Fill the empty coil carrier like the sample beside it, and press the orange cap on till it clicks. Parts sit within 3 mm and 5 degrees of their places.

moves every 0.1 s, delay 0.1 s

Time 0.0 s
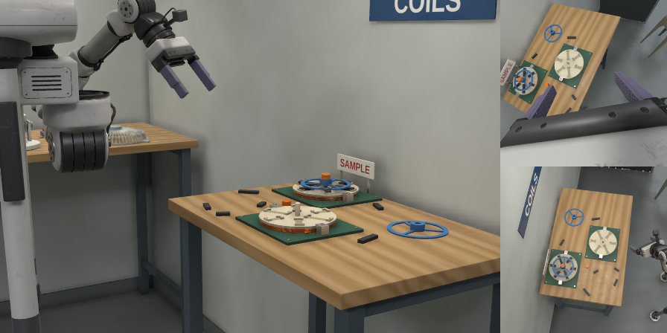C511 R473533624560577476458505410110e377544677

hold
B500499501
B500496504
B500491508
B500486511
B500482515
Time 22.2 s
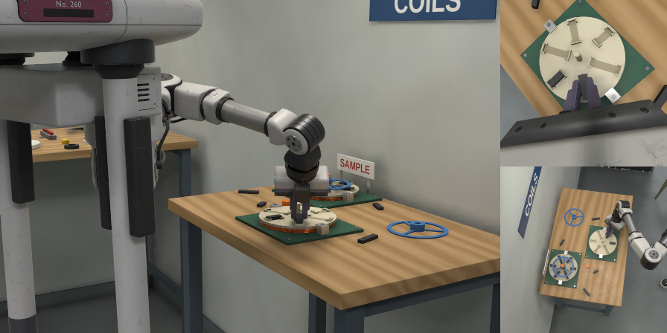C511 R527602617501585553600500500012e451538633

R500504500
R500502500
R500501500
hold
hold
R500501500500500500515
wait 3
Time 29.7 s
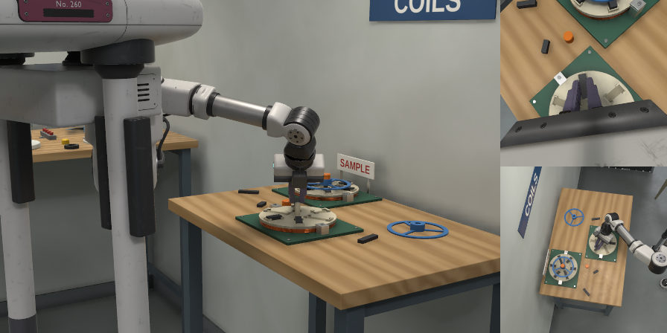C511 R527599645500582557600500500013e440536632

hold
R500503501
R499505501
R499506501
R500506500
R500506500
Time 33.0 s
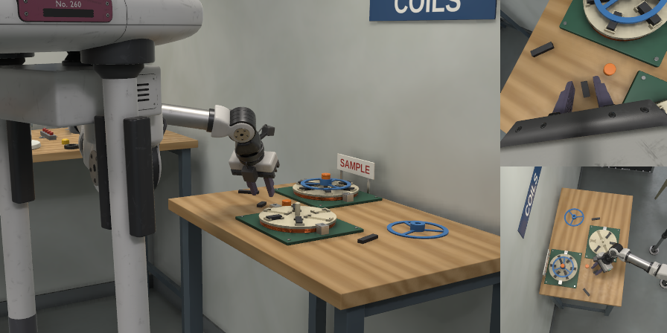C511 R507603677522582553592500462036e407543625

R501501499
hold
hold
R500500500
hold
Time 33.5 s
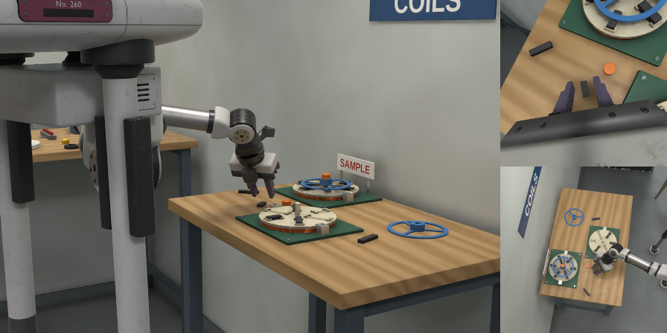C511 R508603676522582553592500462036e407543625

hold
R498506499
R497512497500499500500
R498513498
R499510499
R500506500
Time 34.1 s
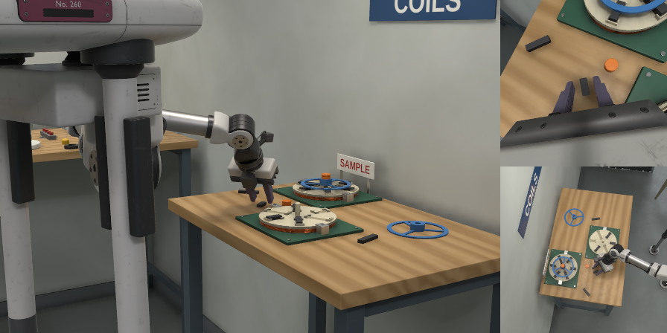C511 R507608676521582553593500463036e407545626

R500502500
hold
R500500500500500500464
R500500500
hold
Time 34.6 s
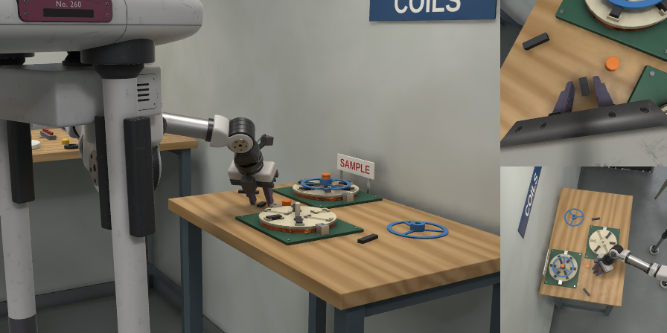C511 R507609676521582553593500463036e407546626

hold
hold
hold
hold
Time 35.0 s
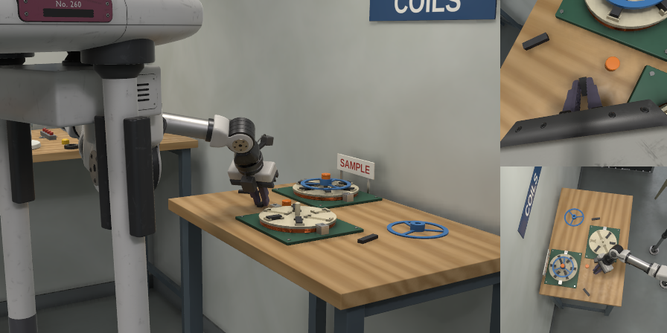C511 R507609676521582553593500463012e407546626

hold
R501493499
R503486496500501500500
R511482488500505500500
R520483479500510500500
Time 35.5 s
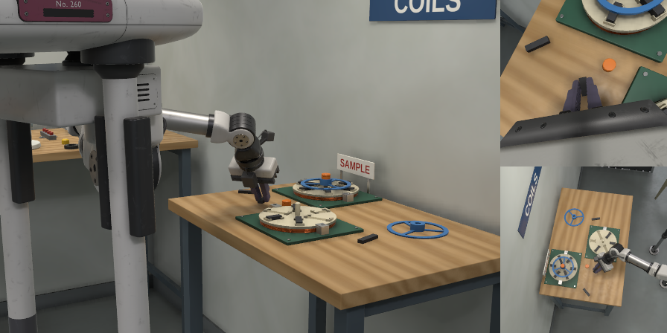C511 R509604674523582553592500460012e407543625

R528484471500514500500
R530485468500517500500
R532487467500518500500
R532489466500519500500
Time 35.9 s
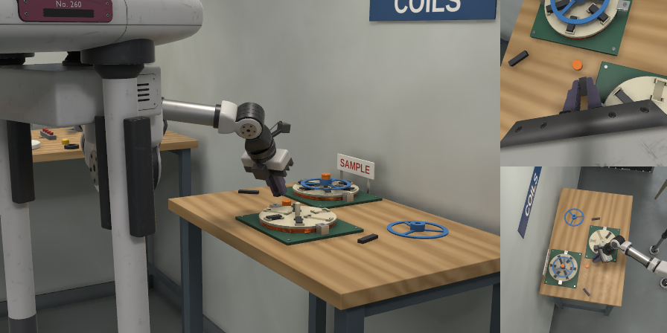C511 R521598661534582546580500440012e411540627

R532492465500519499500
R532495465500518499500e515497505
R531500467500517500500
R529503469500516500500
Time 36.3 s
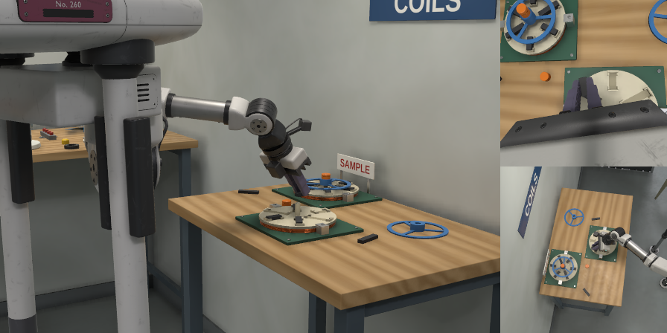C511 R535595646545582536562501421012e418539629

R522506476499513500500
R515506484499509500500
R508506492500505500500
R503505497
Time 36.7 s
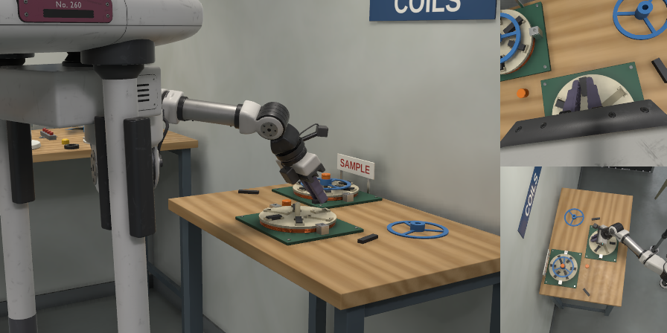C511 R542598639550582529550500413012e423542631

R500503499
hold
hold
R500501501
hold
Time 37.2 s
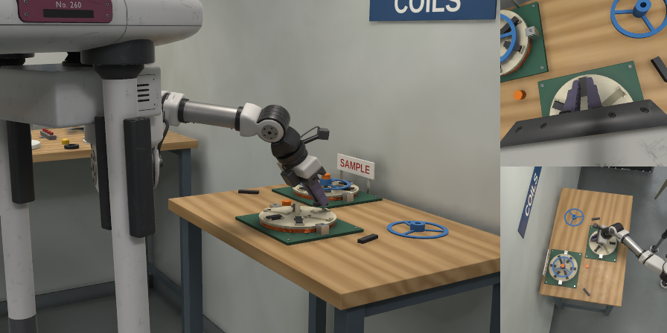C511 R542599638550582529550500413012e423542631

R500500500
hold
hold
R500503501
R500506501
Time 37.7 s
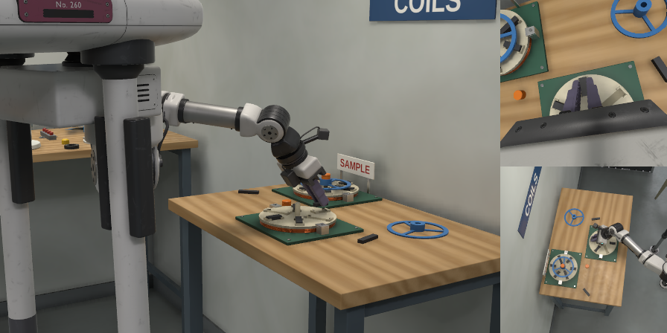C511 R542599639550582529550500413012e423542631

R500507500
R500506500500500499500
R500505500
R500505500
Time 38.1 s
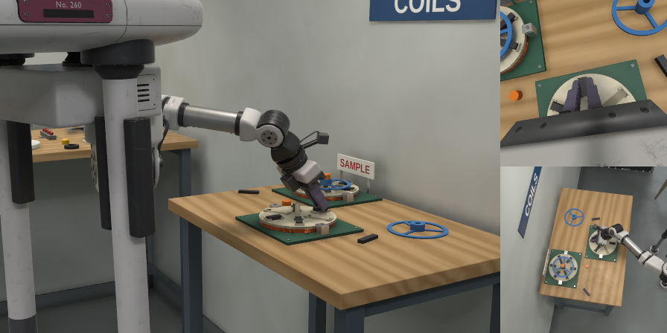C511 R542602639550581529550500413012e423544631

hold
hold
hold
R500500500500500500515
hold
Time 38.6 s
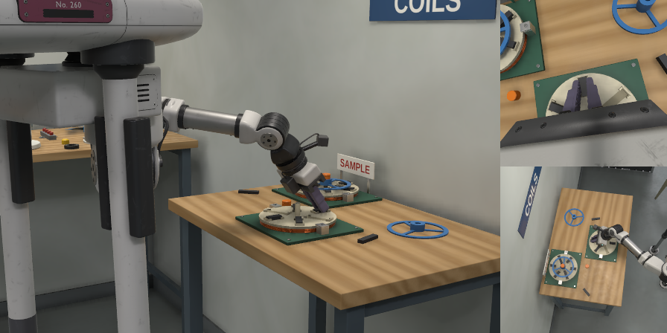C511 R542603639550581529550500413012e423545631

hold
hold
hold
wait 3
R501493499
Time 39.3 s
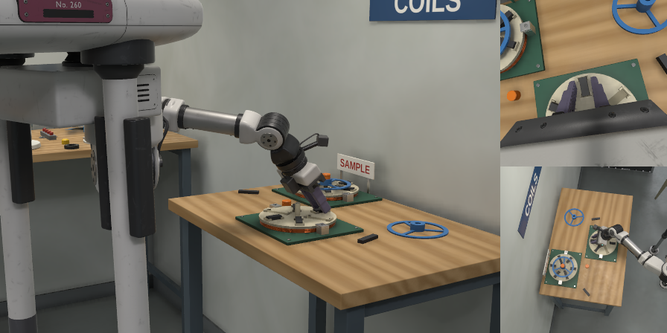C511 R542603639550581529550500413027e423545631

R503486495500499500508
R509484485500497500500
R516487473500495501500
R521493465499493502500
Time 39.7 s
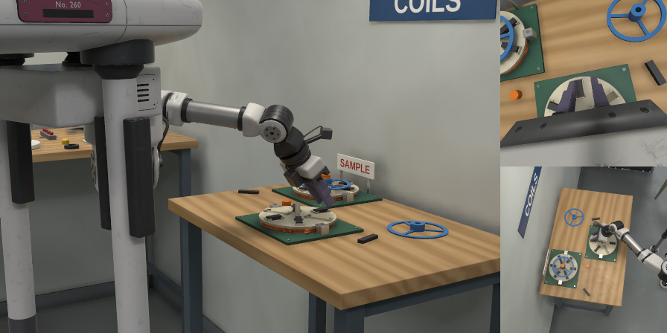C511 R545597632549582531553500415028e428541632

R524497461499491502500
R525502459499491502500
R524506459499491502500
R523510462499492501500
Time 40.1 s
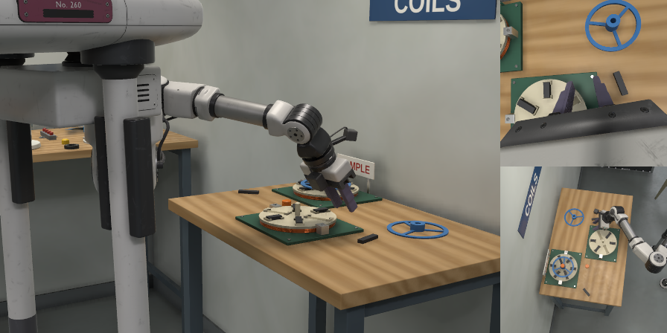C511 R556597615543583535564500423035e449537633

R521512466499492501500
R516511474499493501500
R511510482499494501500
R505508491
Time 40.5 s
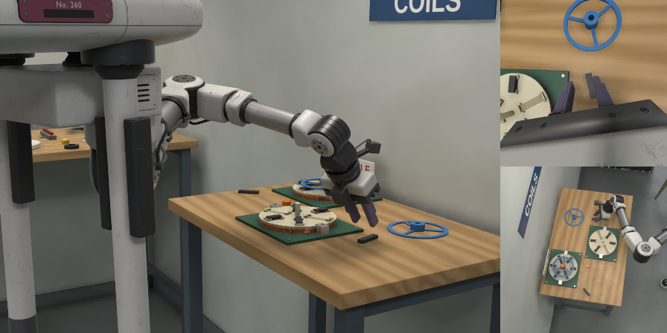C511 R563602604538584538571500430035e466539631

R502505497
R500503500
hold
hold
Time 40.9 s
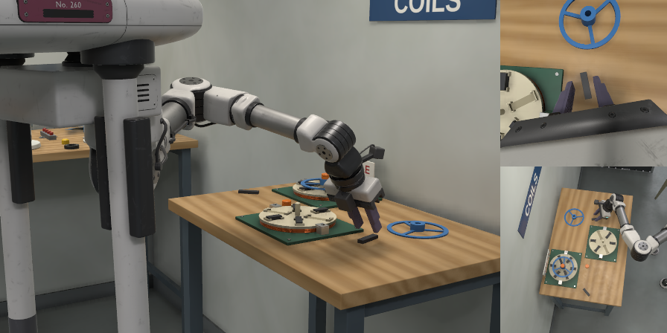C511 R563603603537584538572500430035e467540631

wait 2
R501507500499500501500
R502513500
R502514500e504503500
R501510500
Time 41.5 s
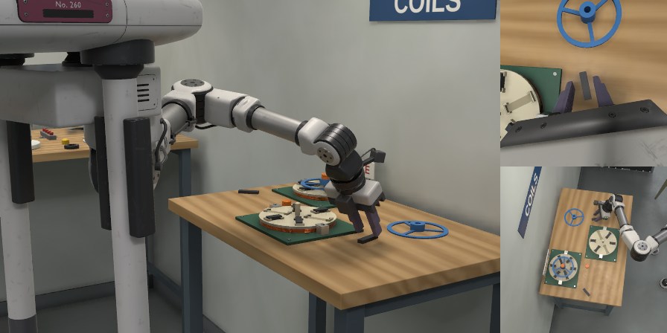C511 R564607603537585538572500430035e468541631

hold
hold
hold
R500500500500500500464
hold
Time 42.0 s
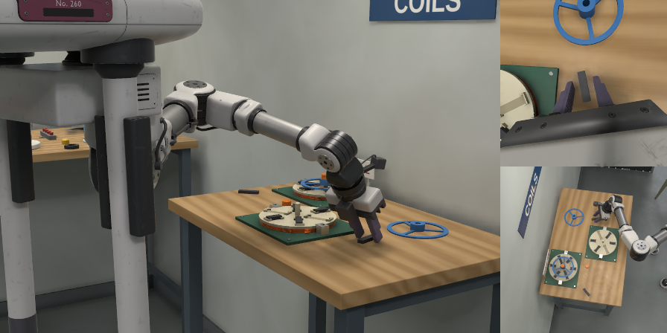C511 R564609603537585538572500430035e469541631

hold
hold
hold
hold
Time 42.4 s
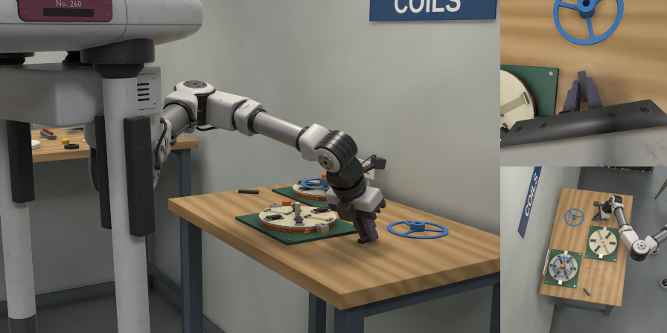C511 R564609603537585538572500430012e469541631

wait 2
R499492501
R498483501500501500500
R495473504500506500500
R490467507500513500500
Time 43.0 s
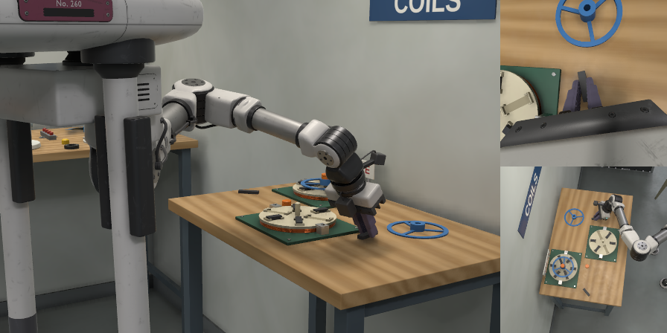C511 R563604603537585537571500429012e465538631

R482464513500520500500
R476465518499525500500
R470469522499527500500
R466475524500527499500
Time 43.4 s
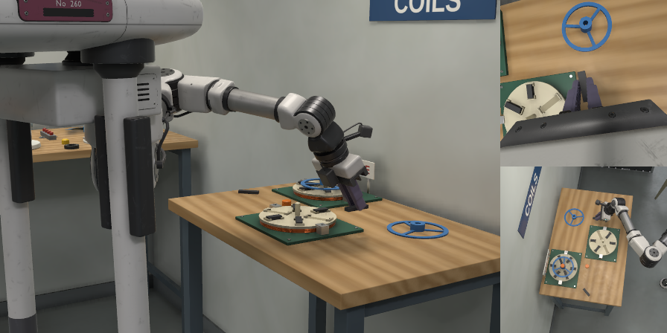C511 R555589609546585524546500411012e442535632

R464483525500527499500
R462489527500527500500
R461496528500527500500
R461501528501527500500e460539492
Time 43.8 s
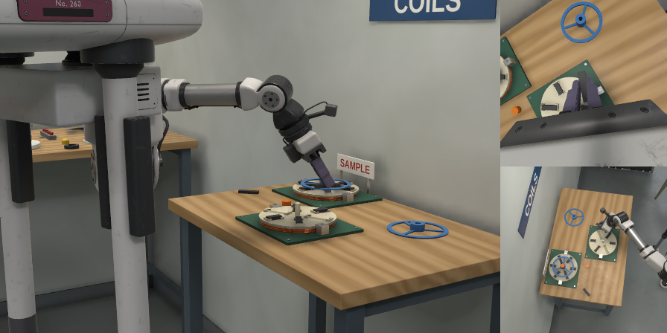C511 R539583621552585504509499400012e417545630

R462509527501527500500e470540492
R463516525500527500500e476536492
R468524521500525500500
R475527517500522500500
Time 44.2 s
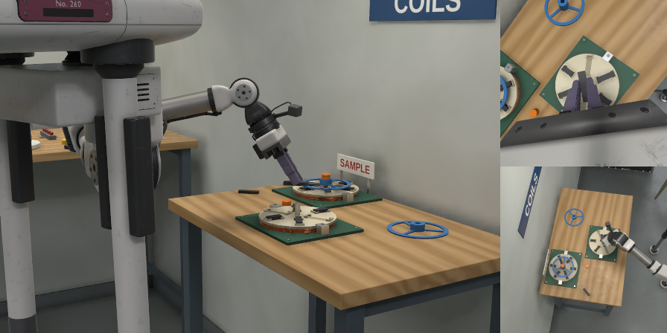C511 R523587632550585484471499404012e406561626

R484527511501517500500
R491521506501512500500
R496514502501507501500
R499507501
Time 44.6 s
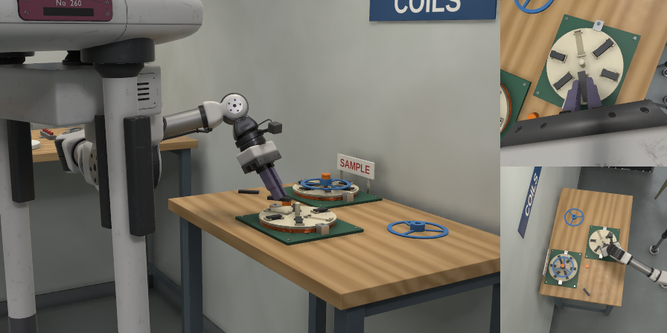C511 R517598636546585474451500413012e405568626

R500503500500500500500
hold
hold
hold
